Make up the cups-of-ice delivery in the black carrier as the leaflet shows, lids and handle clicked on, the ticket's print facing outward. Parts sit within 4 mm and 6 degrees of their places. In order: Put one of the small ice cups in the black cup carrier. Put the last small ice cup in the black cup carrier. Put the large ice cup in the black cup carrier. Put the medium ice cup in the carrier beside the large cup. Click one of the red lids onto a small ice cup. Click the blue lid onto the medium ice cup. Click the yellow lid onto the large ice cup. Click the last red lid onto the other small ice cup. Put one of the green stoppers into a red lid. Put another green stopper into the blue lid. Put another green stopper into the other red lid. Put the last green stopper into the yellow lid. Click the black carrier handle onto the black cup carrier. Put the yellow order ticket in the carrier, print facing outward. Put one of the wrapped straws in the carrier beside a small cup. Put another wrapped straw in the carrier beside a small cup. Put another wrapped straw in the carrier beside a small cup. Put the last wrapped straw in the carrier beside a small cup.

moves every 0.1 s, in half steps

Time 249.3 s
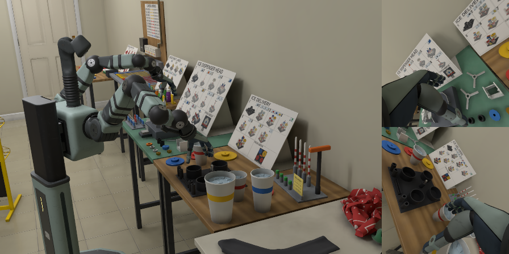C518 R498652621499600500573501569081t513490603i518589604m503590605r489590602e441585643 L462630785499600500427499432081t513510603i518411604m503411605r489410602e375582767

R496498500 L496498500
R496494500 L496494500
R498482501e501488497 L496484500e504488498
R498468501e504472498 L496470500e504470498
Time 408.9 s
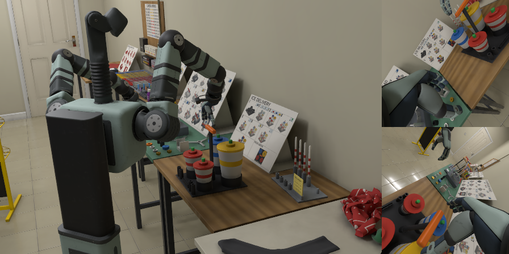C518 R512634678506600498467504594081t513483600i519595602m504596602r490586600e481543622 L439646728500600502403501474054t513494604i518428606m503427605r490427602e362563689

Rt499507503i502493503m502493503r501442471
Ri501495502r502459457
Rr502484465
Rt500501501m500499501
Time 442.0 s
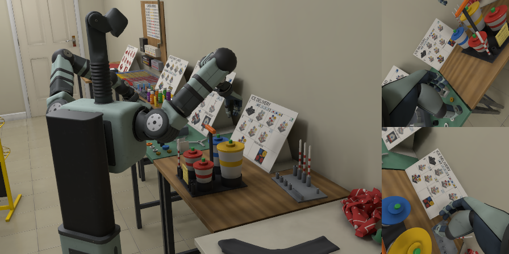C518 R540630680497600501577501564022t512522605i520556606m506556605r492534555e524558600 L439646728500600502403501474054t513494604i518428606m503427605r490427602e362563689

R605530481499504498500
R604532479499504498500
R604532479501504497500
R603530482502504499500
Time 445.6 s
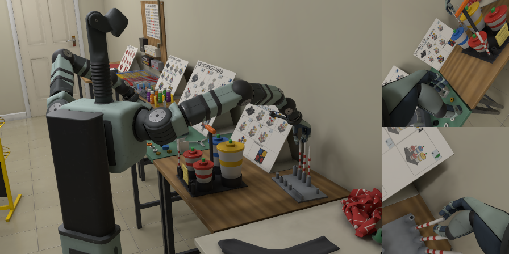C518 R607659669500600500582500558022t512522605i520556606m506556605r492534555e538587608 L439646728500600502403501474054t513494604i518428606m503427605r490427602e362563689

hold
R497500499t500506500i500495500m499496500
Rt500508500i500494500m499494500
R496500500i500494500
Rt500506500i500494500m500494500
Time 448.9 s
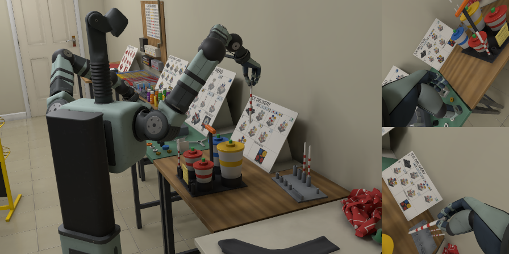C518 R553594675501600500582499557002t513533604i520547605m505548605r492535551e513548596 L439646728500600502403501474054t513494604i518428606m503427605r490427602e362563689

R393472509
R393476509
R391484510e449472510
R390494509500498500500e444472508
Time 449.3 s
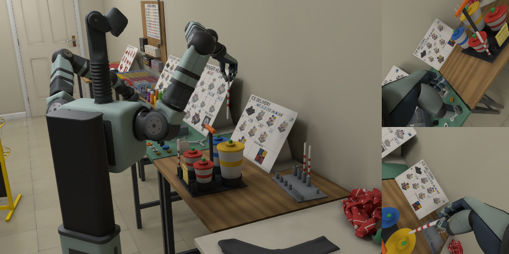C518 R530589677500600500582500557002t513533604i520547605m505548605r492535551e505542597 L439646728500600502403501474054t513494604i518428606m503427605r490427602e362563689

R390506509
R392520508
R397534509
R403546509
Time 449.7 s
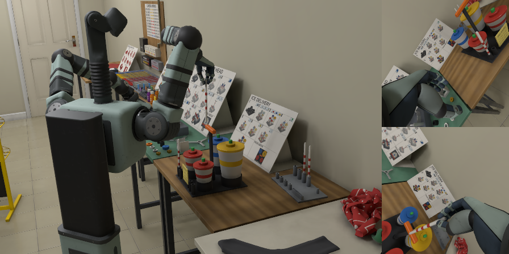C518 R507593680501600500582499558002t513533604i520547605m505548605r492535551e495539600 L439646728500600502403501474054t513494604i518428606m503427605r490427602e362563689

R410556508
R416566507
R422574506
R433582505
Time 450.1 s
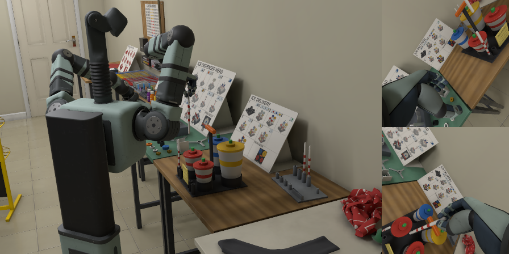C518 R489607681501600500582500557002t513533604i520547605m505548605r492535551e489539608 L439646728500600502403501474054t513494604i518428606m503427605r490427602e362563689

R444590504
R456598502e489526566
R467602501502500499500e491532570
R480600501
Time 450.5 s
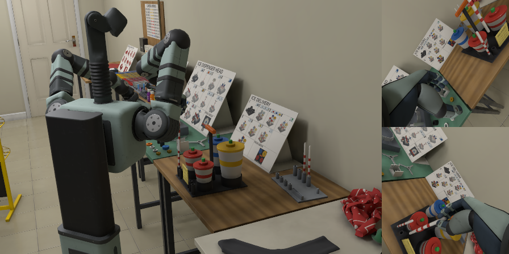C518 R479628682501600500582499557002t513533604i520547605m505548605r492535551e485544621 L439646728500600502403501474054t513494604i518428606m503427605r490427602e362563689

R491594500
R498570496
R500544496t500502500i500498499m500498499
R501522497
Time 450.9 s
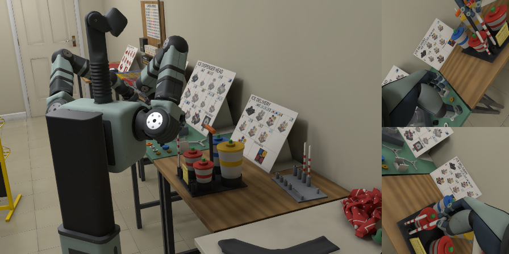C518 R478644683501600500582499557002t513533604i520547605m505548605r492535551e484550631 L439646728500600502403501474054t513494604i518428606m503427605r490427602e362563689

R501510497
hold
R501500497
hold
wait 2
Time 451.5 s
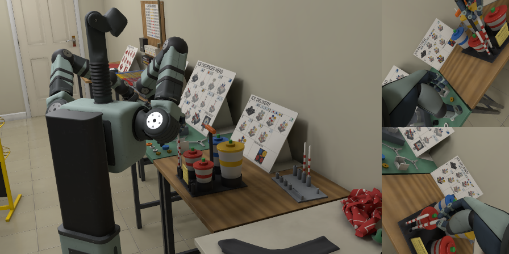C518 R478645683501600500582499557002t513533604i520546605m505548605r492535551e483550632 L439646728500600502403501474054t513494604i518428606m503427605r490427602e362563689

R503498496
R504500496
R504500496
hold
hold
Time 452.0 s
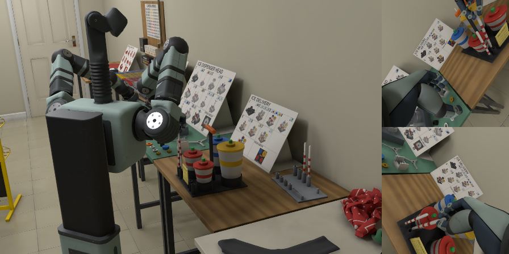C518 R478645682501600500582499557002t513533604i520546605m505548605r492535551e484550632 L439646728500600502403501474054t513494604i518428606m503427605r490427602e362563689

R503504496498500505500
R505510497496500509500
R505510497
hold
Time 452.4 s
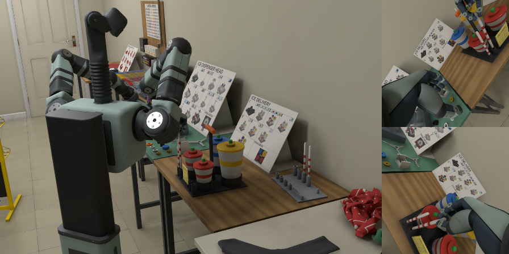C518 R479647682497600498582503557002t513533604i520546605m505548605r492535551e487551632 L439646728500600502403501474054t513494604i518428606m503427605r490427602e362563689

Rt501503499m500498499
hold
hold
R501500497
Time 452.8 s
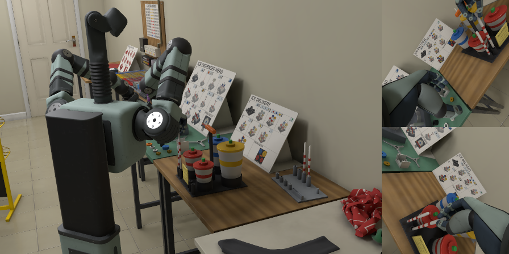C518 R479647682497600498582503557002t513533604i520547605m505548604r492535551e487551632 L439646728500600502403501474054t513494604i518428606m503427605r490427602e362563689

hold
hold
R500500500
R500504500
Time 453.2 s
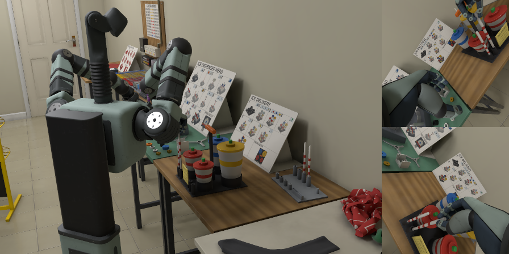C518 R479647682497600498582503557002t513533604i520547605m505548604r492535551e487551632 L439646728500600502403501474054t513494604i518428606m503427605r490427602e362563689

R500506500
R502508499
R501512497
R501514497
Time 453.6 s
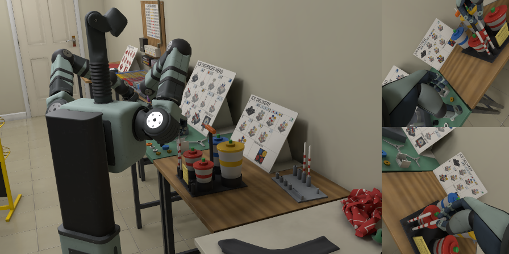C518 R479649683497600498582503557002t513533604i520547605m505548604r492535551e486553634 L439646728500600502403501474054t513494604i518428606m503427605r490427602e362563689

hold
R501502497
hold
hold
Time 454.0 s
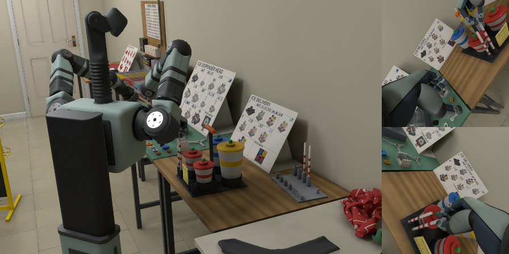C518 R479650683497600498582503557002t513533604i520547605m505548604r492535551e486553634 L439646728500600502403501474054t513494604i518428606m503427605r490427602e362563689

R500518496
R501536497
R501542497
R499534498
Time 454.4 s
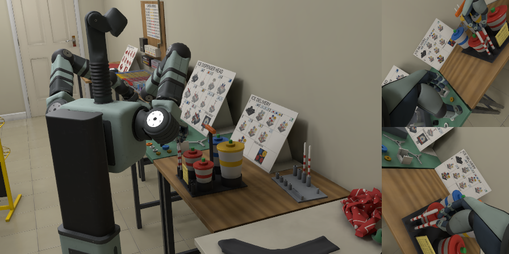C518 R479657683497600498582503557002t513533604i520547605m505548604r492535551e485557638 L439646728500600502403501474054t513494604i518428606m503427605r490427602e362563689

R499522498
R501510497
hold
R500502496
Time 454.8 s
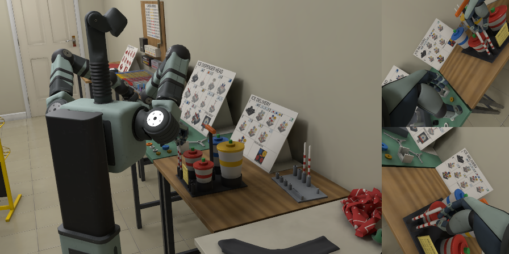C518 R479660683497600498582503557002t513533604i520547605m505548604r492535551e485558640 L439646728500600502403501474054t513494604i518428606m503427605r490427602e362563689

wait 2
R501500497t500502499
R501498497t500501500i500499500m500499500
Rt500499500i500501500m500501500
hold
Rt500499500i500502500m500502500
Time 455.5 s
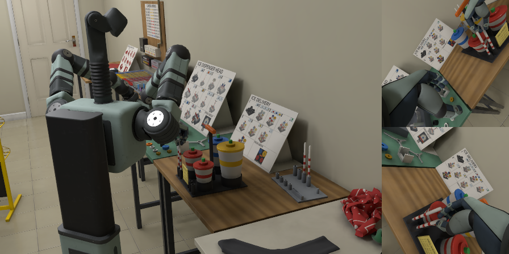C518 R479660683497600498582503557003t513532604i520547605m505548604r492535551e485558640 L439646728500600502403501474054t513494604i518428606m503427605r490427602e362563689

R501494497t500499500
R501466497502498499500t500497500i500504500m500504500e512486483
R507436496502496499500t500492500i500507500m500507500r500500501
R535424489500492500500t500492500r500499503
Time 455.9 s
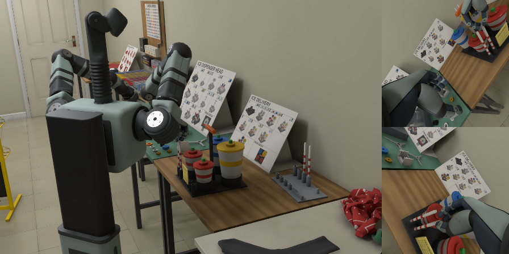C518 R479653683498600499581503558011t513529604i520551605m505552604r492535551e487555636 L439647728500600502403501475054t513494604i518428606m503427605r490427602e362563689

R566424484500490500500m500503501
R585428482500490500500i500502501m500501501r500499503
R594432482502488499500
R596438481501488497500r500500501
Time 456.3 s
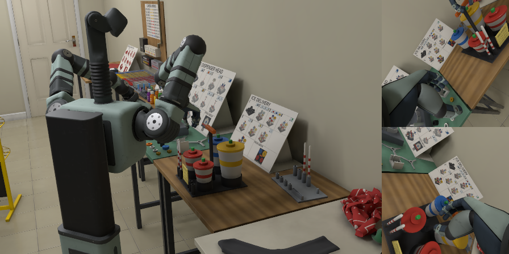C518 R495638680498600499576503565020t513523604i520556606m505556605r492533555e501548618 L439646728500600502403501475054t513494604i518428606m503427605r490427602e362563689

R597442480499490498500
R600452481499490498500
R605464478499488498500
R610480478499488498500e567536433
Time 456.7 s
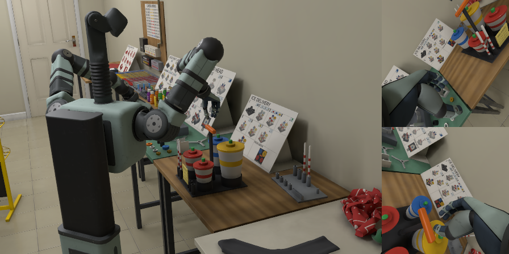C518 R517628676498600499570502571020t513523604i520556606m505556605r492534555e515550600 L439646728500600502403501474054t513494604i518428606m503427605r490427602e362563689

R612492477502488499500
R612508477502488499500
R608518479499488498500
R606526480499488498500
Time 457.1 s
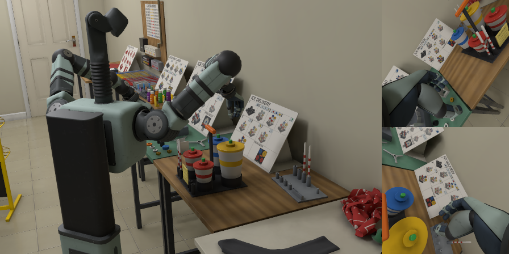C518 R540629672498600499564502577020t513523604i520556606m505556605r492534555e527560588 L439646728500600502403501474054t513494604i518428606m503427605r490427602e362563689

R605530481499488498500
R604532479501488497500
R604530479502488499500
R604530479502490499500
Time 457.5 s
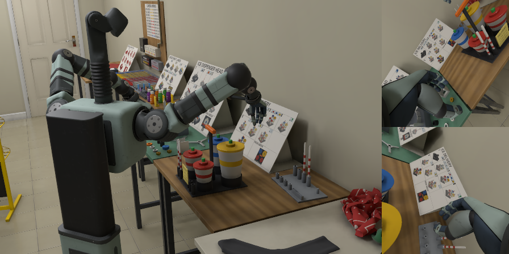C518 R563636668499600500556501583020t513523604i520556606m505556605r492534555e534570583 L439646728500600502403501474054t513494604i518428606m503427605r490427602e362563689

R604532479499490498500
R603532482499488498500
R603530482502488499500
R603530482502490499500
